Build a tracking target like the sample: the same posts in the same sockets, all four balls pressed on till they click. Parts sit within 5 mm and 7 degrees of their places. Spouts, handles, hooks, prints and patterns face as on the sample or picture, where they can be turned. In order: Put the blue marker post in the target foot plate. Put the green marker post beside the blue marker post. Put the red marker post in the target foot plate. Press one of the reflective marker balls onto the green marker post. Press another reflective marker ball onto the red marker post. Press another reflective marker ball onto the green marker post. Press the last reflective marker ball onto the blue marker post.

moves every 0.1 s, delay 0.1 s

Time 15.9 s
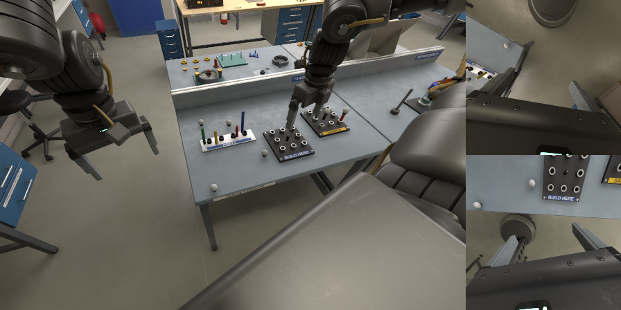C550 R554602371500600500583500556110e601509340 L443585316500600500417500444110e417485262 E466550

hold
R500497500 L500497500
R500491500e500492500 L500491500e500492500
R500483500e500483500 L500483500e500483500
R500476499e500476500 L500476499e500477500
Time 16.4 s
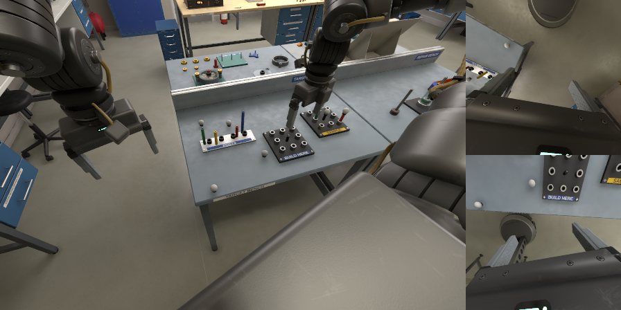C550 R555602371500600500583500556110e602509339 L443584316500600500417500444110e418486262 E466550

R500471499e500474498 L500472499e501474498
R500473499e500476499 L500474499e501476498
R500478500e500479500 L500478500e500478500
R500479500e500478500 L500478500e500478500
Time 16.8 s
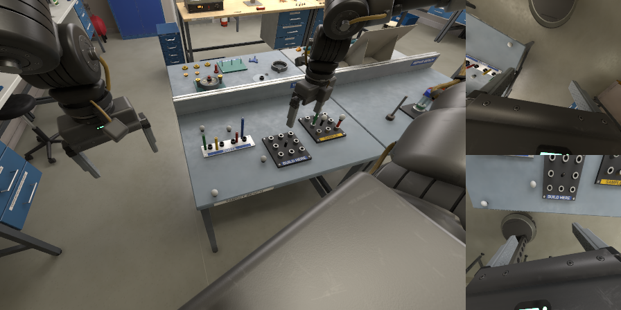C550 R555600371500600500583500556110e602509339 L443583316500600500417500444110e418485262 E466550

R499479500e500478501 L500479501e500478500
R499479500e500478500 L500479500e500478500
R500481499e500480501 L500481499e499480502
R500487499e500484502 L500487499e499484503
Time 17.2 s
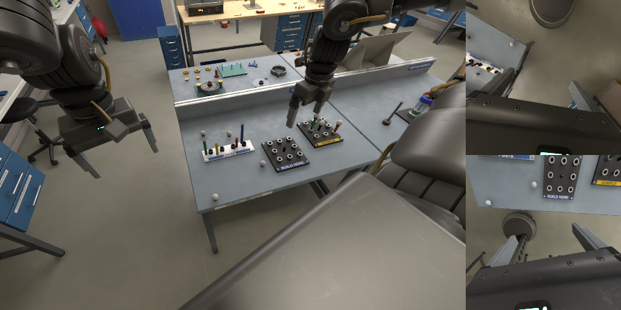C550 R554601371500600500583500556110e602509339 L443584316500600500417500444110e418485261 E466550

hold
hold
hold
hold
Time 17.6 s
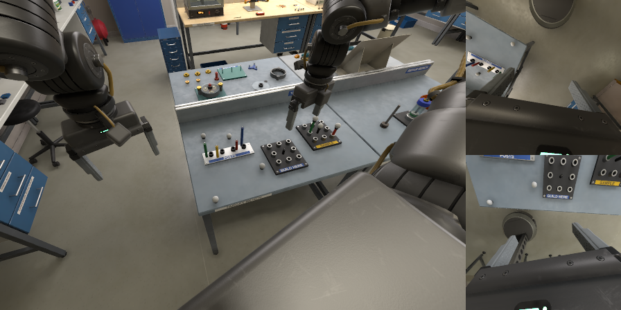C550 R554603371500600500583500556110e602509340 L443585316500600500417500444110e418485262 E466550

hold
hold
B500500497
B501500491
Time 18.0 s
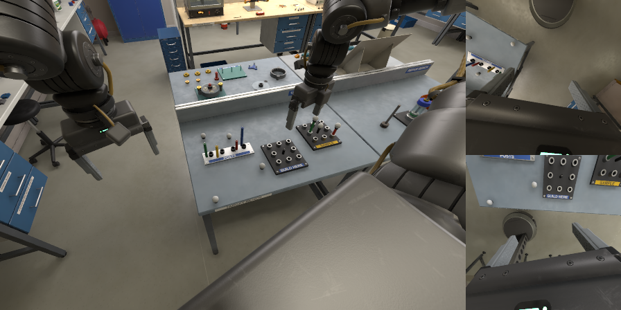C550 R554602371500600500583500556110e601509340 L443585316500600500417500444110e418485262 E466550

B502500482
R501500501 B503500475
R502500501 B503500468
R502500500 B504500461
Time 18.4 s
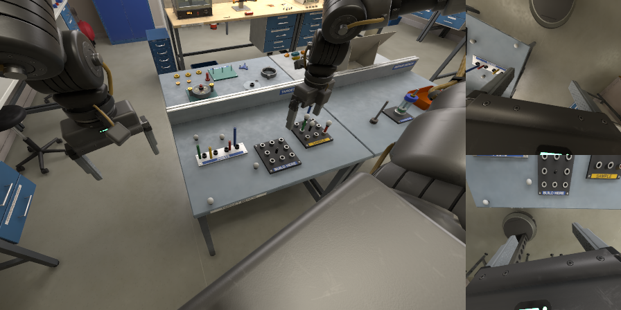C550 R555602371500600500583500556110e601509340 L443585316500600500417500444110e417485261 E466550

B505500454
R501500499 L501499500 B506500449
B506500443
B507500437
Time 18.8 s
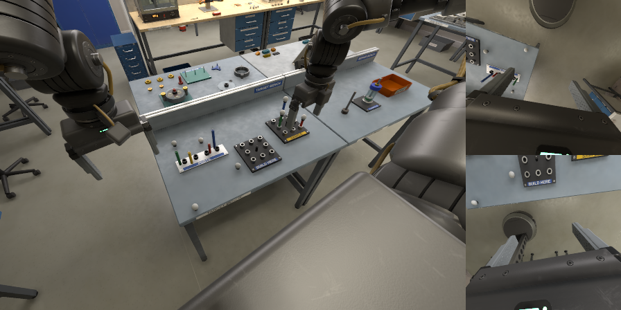C550 R555602371500600500583500556110e599509341 L443585316500600500417500444110e417485260 E466550

L501500500 B507500433
R501499499 B508499428
B508499425
B509499422
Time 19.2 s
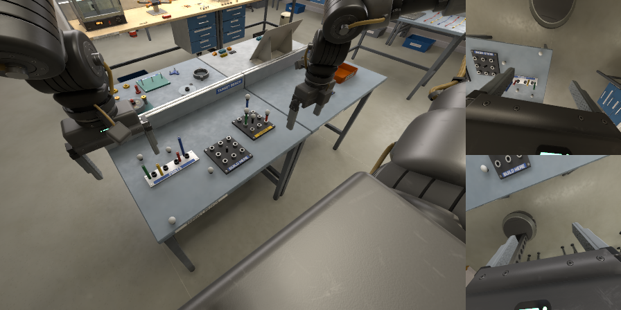C550 R555602371500600500583500556110e599509341 L443585316500600500417500444110e417485259 E466550

R501500500 B509499420
B509499418
L500500500 B509499416
B509499417
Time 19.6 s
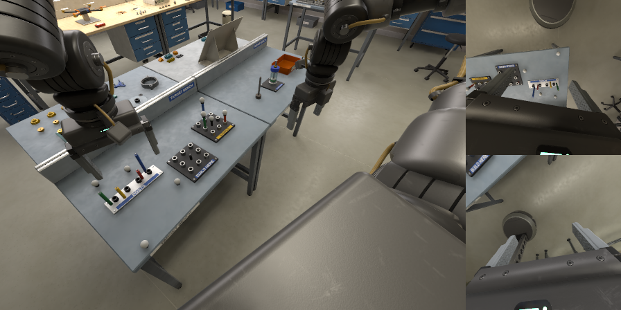C550 R555603371500600500583500556110e599509341 L443585316500600500417500444110e417485259 E466550

B509499415
B509499417
B509499418
B509499420
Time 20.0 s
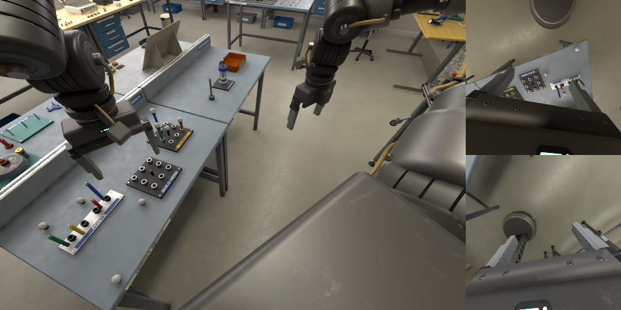C550 R555603371500600500583500556110e599509342 L443585316500600500417500444110e417485259 E466550

B508499423
B508499427
B507499430
B507499435
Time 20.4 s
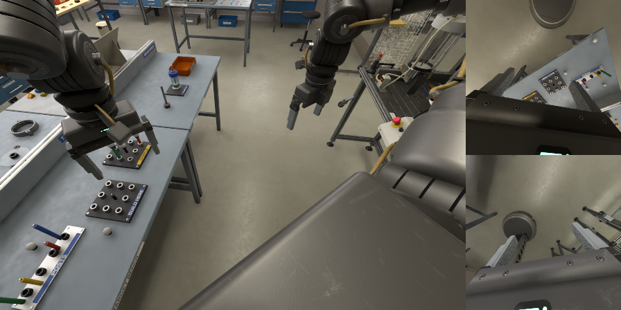C550 R555603371500600500583500556110e599509341 L443585316500600500417500444110e417485260 E466550

R499499499 B506499440
B506499445
L499500499 B505499452
B505499458
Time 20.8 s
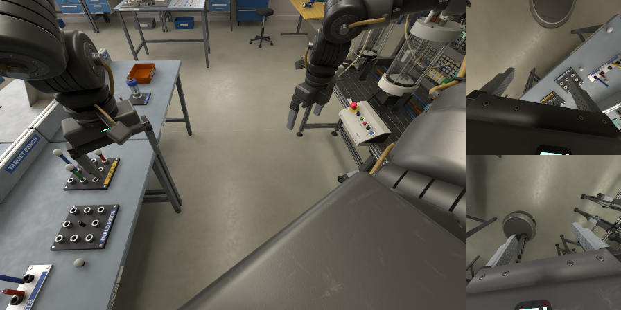C550 R555602371500600500583500556110e600509341 L443585316500600500417500444110e417485260 E466550

B504499465
R498500500 B503499472
L499499499 B502499480
B501499486
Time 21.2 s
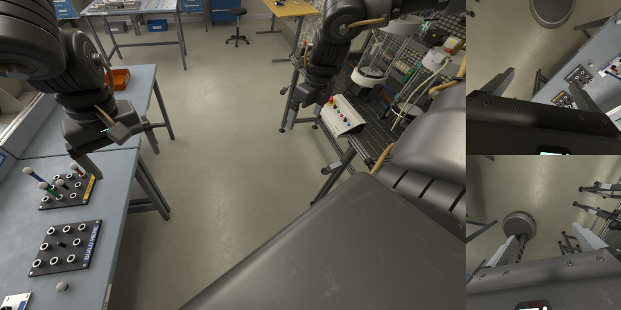C550 R555603371500600500583500556110e601509340 L443585316500600500417500444110e417485262 E466550

R498499499 L498500498
hold
L499500499
hold
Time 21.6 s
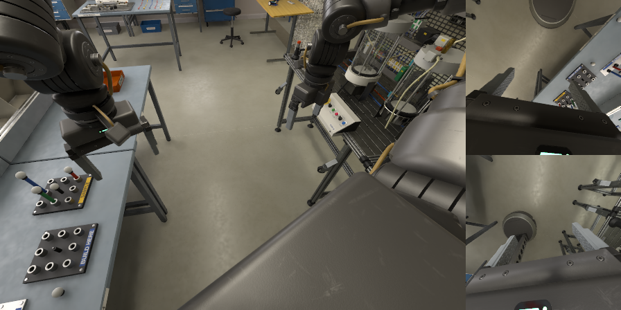C550 R554602371500600500583500556110e601508340 L443585316500600500417500444110e417485262 E466550

hold
hold
B500500500 E505500
E523499
E552499
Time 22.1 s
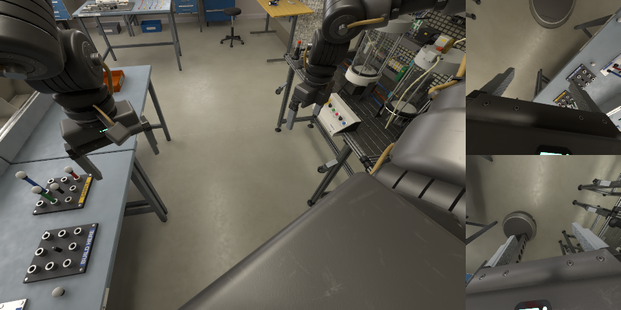C550 R555603371500600500583500556110e602508339 L443585316500600500417500444110e418485262 E466550

E586498
E616498
E638497
E646497
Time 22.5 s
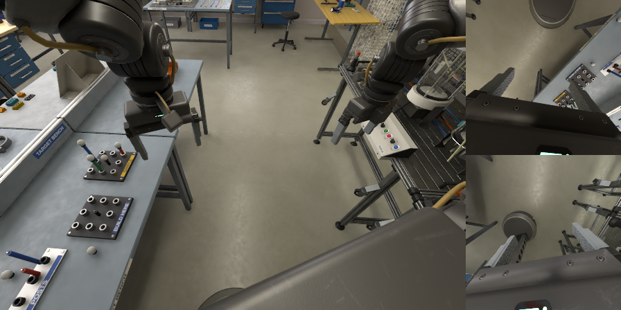C550 R595603348500600500596500528110e630509303 L471585329500600500404500471110e431485286 E483550

E643497
E628497
E601497
E565498
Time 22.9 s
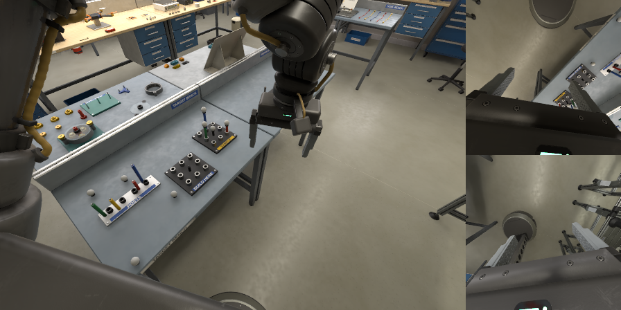C549 R644603272500600500595500468110e648509215 L533585327500600500405500532110e475485315 E519549

hold
hold
hold
hold
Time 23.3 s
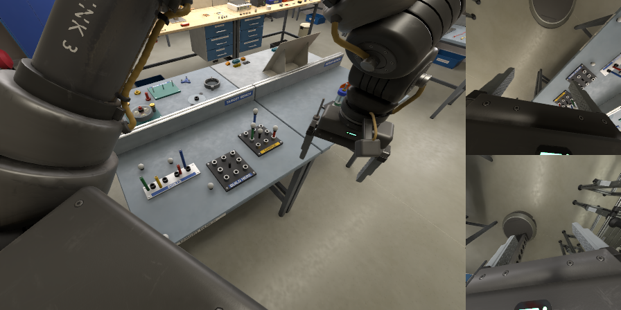C548 R650603239500600500585500448110e640509183 L553586317500600500414500552110e494486318 E531549

hold
hold
L493497505500498500460
L485496511500496500460
L473503520500491500460
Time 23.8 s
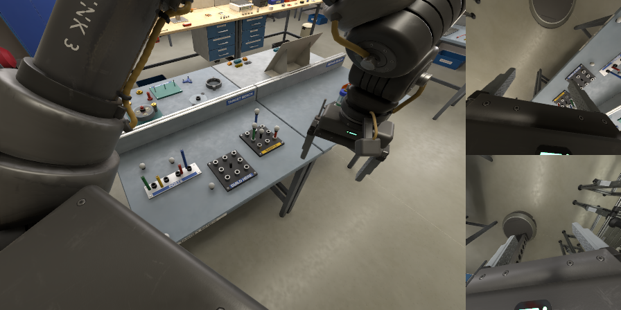C548 R650603238500600500585500448110e640509182 L552585318500600500414500551099e493485319 E532549

L462512527500487500460
L457519531500483500460
L457521531500481500469
L461522529500481500500
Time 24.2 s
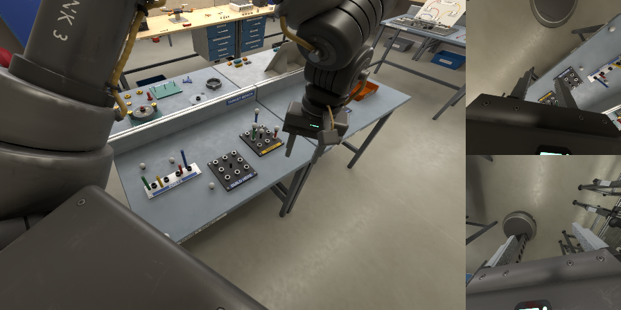C548 R650603238500600500585500448110e640509182 L537590329500600500406500533041e483486327 E532549

L464521526500481500500e470520533
L466520524500481500500e468527535
L466520524500480500500e466531535
L466520525500480501500e467530530
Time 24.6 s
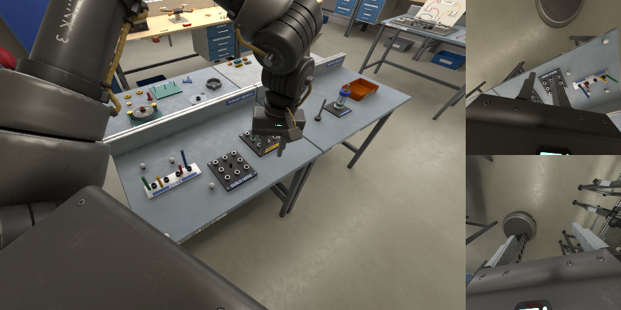C548 R650603238500600500585500448110e640509182 L523599339500600500400500507032e470494341 E532549

L468519524500481501500e470525523
L469519523500481500500e469526521
L470518521501480500500e468527519
L470518520501480500500e468529517
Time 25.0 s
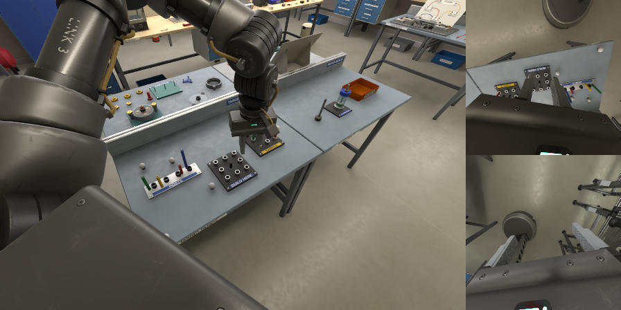C548 R650603238500600500585500448110e640509182 L510607349500600499402500479032e457505351 E532549

L471518521500481500500e469526513
L471518522500481500500e471521509
L471517522500481500500e472517506
L470517521500481500500e470525507
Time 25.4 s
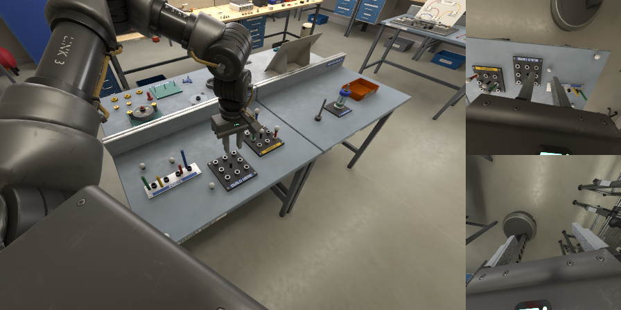C548 R650603238500600500585500448110e640509182 L498614357500600500412500453032e444515357 E532549

L470517521500481500500e470526506
L470519521500480501500
L470519522501480500500
L470518522501481500500
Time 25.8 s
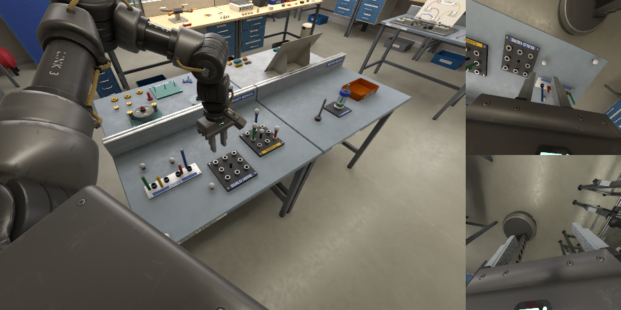C548 R650603238500600500585500448110e640509182 L486621366500600499428499431032e433525359 E532549

L469518522500481500500
L469518523500481500500
L468520524500480500500e476522498
L467520524501480500500e477523497
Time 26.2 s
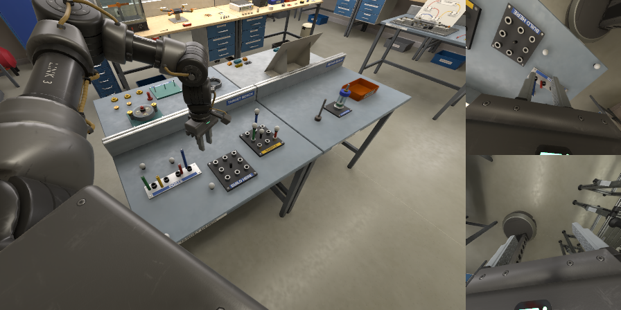C548 R650603238500600500585500448110e640509182 L473629375500600500449500414032e422531359 E532549

L466521525500481500500
L464522526500481500500
L463524527500481500500
L463526527501481500500e487521497
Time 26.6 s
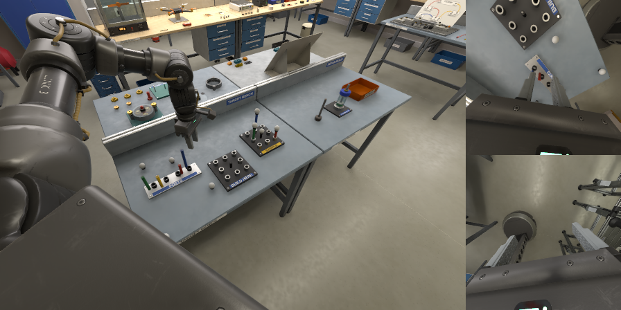C548 R650603238500600500585500448110e640509182 L459637386500600499474499403032e414539357 E532549

L464527526501483501500e490522498
L470526522501486501500
L477523517501490500500
L487517509500494500500
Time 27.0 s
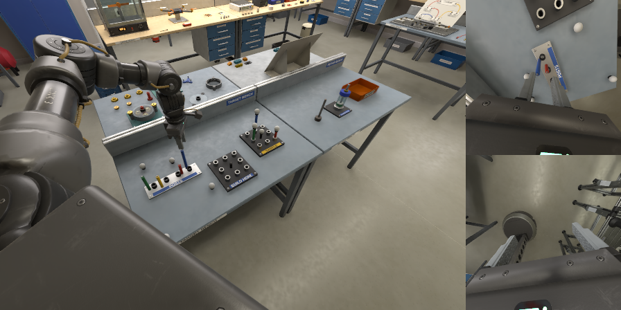C548 R650603238500600500585500448110e641509182 L446649395500600500497500400032e410548356 E532549

L494512504500497500500
L499506501
hold
hold
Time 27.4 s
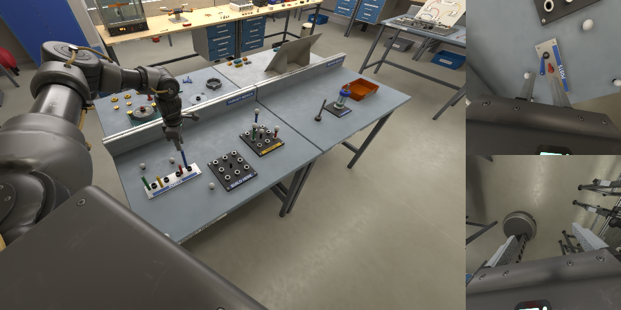C548 R650603238500600500585500448110e640509182 L443653397500600499501499400032e410551357 E532549

hold
L500508501
L499518501
L499527501
L500529501
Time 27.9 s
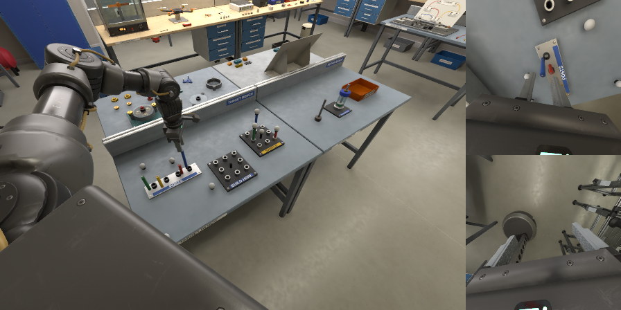C548 R650603238500600500585500448110e640509182 L443656398500600500500500400032e412553357 E532549

L500524500
L500517500
L500508500
hold
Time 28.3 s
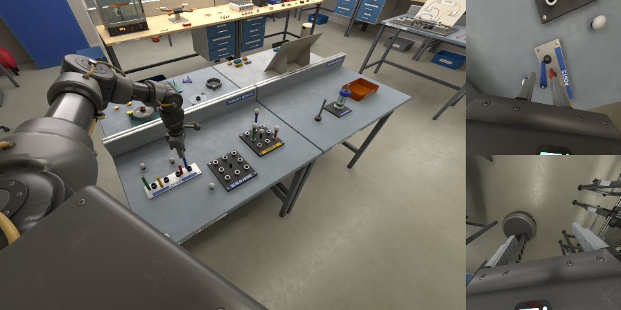C549 R650603238500600500585500448110e640509182 L443666398500600499500499400032e415559358 E532549

hold
L500499500501500500468
hold
hold
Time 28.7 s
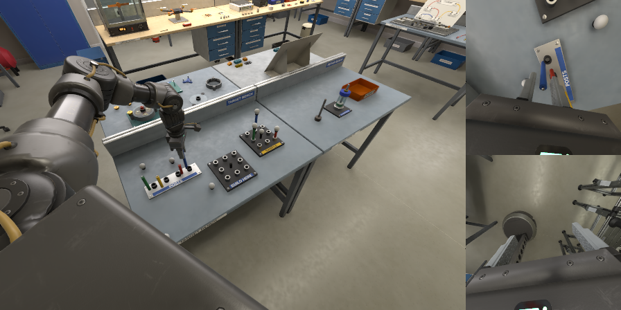C548 R650603238500600500585500448110e640509182 L443667398500600500500500400022e414560358 E532549

hold
hold
hold
L500490500
L502480500
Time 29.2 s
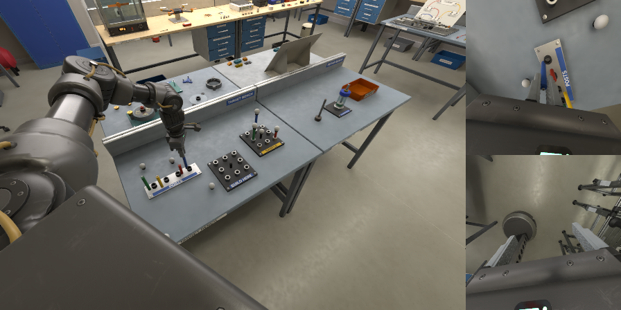C548 R650603238500600500585500448110e640509182 L443667398500600500500500400012e414559358 E532549

L511473502499498500500
L524473505499497500500
L539477509500495500500
L549483512500492500500
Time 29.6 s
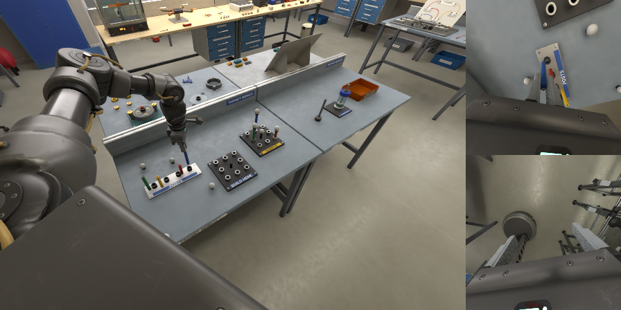C548 R650603238500600500585500448110e641509182 L448657399500600500503500400012e416555359 E532549

L555488514500491500500
L556491514500490500500
L555494514500491500500
L552497513500492500500
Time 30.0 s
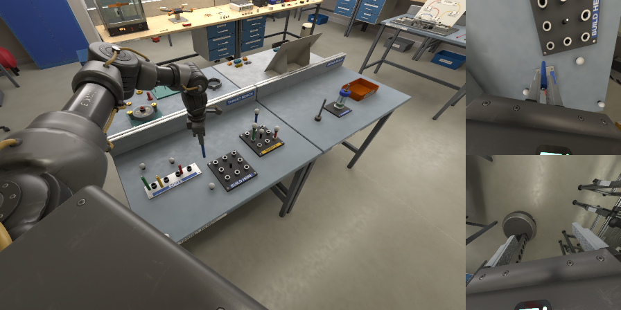C548 R650603238500600500585500448110e640509182 L468652404500600500515500401012e432554363 E532549

L545501511501493500500
L534505508501495500500
L521508505
L509509503500499500500
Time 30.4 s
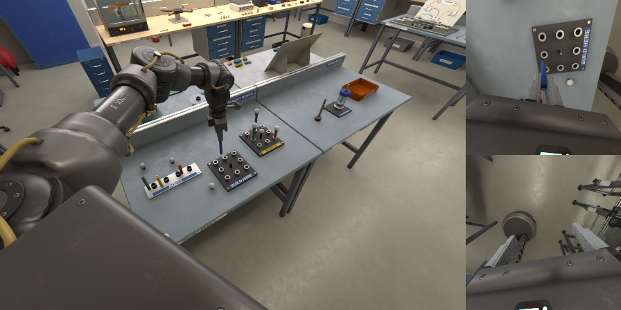C548 R650603238500600500585500448110e640509182 L486652408500600500524500403012e453557363 E532549

L502506501
hold
hold
hold
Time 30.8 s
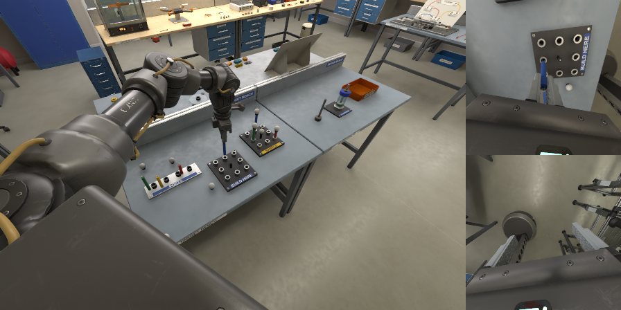C548 R650603238500600500585500448110e640509182 L489654409500600500525500403012e457559363 E532549

hold
L501507501
L500513501
L500516501
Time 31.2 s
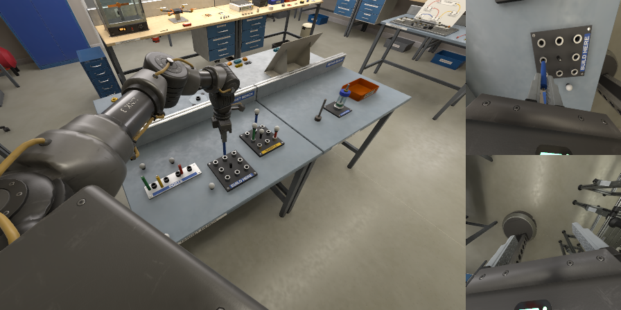C548 R650603238500600500585500448110e640509182 L489655409500600500525500403012e457560363 E532549

L500513501
L500513500
L500514499
L500515500
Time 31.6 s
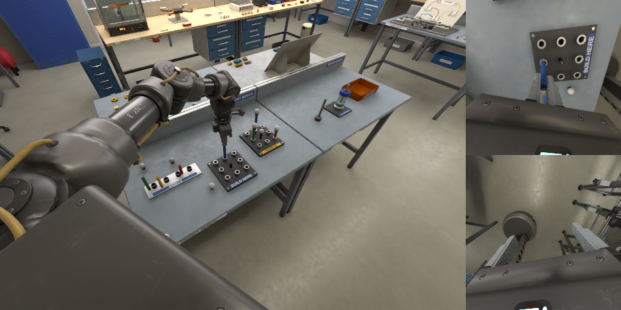C548 R650603238500600500585500448110e640509182 L489661409500600500525500403012e460564362 E532549

L500516500
L500511500
hold
hold
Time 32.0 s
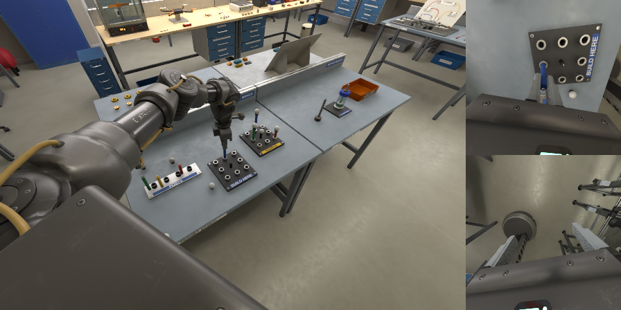C548 R650603238500600500585500448110e640509182 L489666410500600500525500403012e462568361 E532549

L500500500
hold
hold
hold
hold
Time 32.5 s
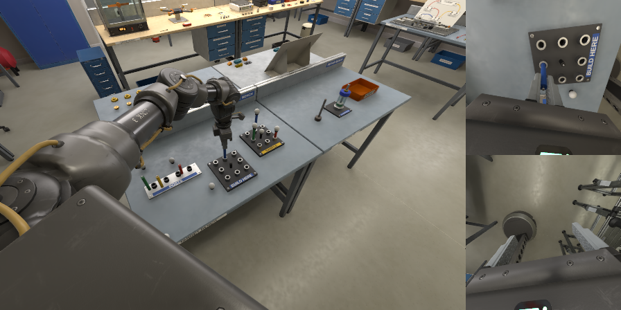C548 R650603238500600500585500448110e640509182 L489666409500600500525500403012e462568361 E532549

hold
hold
hold
L500500500500500500512
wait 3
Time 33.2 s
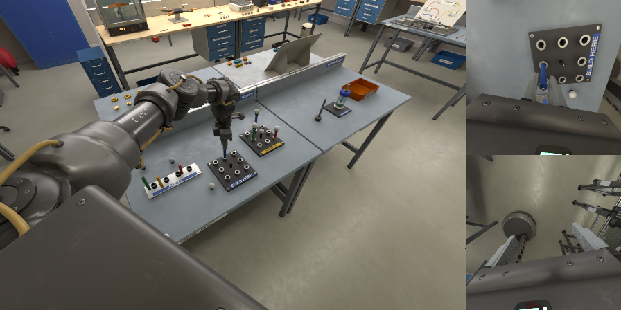C548 R650603238500600500585500448110e640509182 L489666409500600500525500403024e462568361 E532549

hold
L499494500
L499486500
L497476499
L492470496500500500508
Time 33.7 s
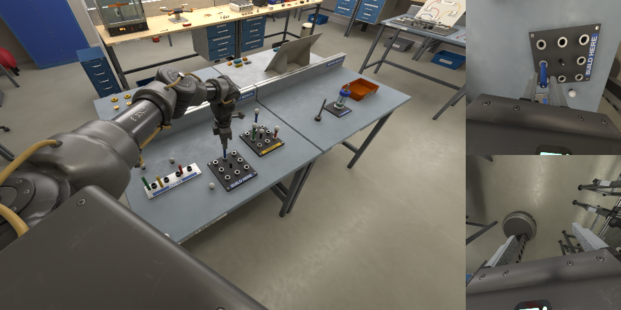C548 R650603238500600500585500448110e640509182 L489663409500600500525500403024e461566361 E532549

L480473489500499500500
L464482482
L451491476499498500500
L447497474499498499500
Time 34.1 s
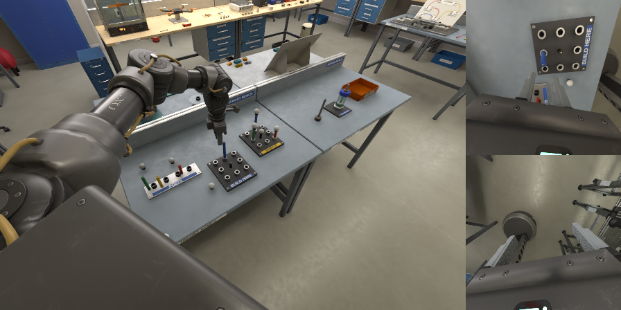C548 R650603238500600500585500448110e640509182 L481653405499600501526501403032e445557364 E532549

L446500473499498500500
L447501473500497500500
L448502473500497500500
L448503473499497500500
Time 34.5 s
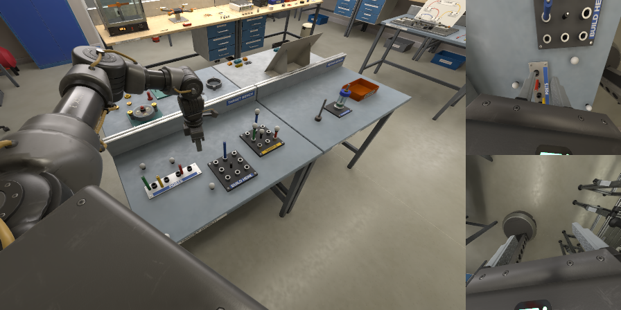C548 R650603238500600500585500448110e641509182 L460653395500600500529500404032e420555360 E532549

L447503472499498500500
L447503473500498500500
L446503473500497500500
L447503473
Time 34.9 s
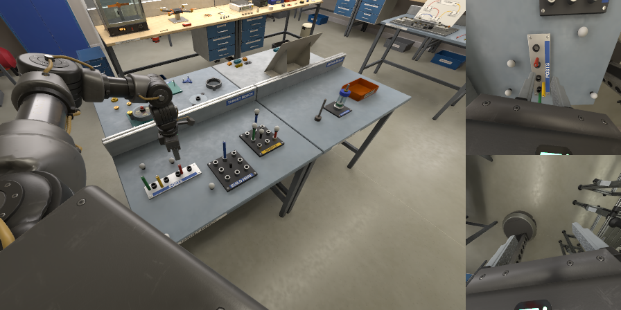C548 R650603238500600500585500448110e640509182 L439654384500600500532500405032e398555350 E532549

L448505474499498500500
L449507474499498500500
L455509477500498500500
L463511481500498500500
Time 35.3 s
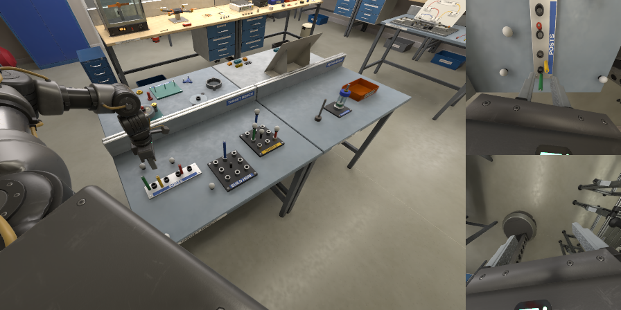C548 R650603238500600500585500448110e640509182 L418656373500600500536500407032e380555337 E532549

L476511488
L486511493
L495507498
hold
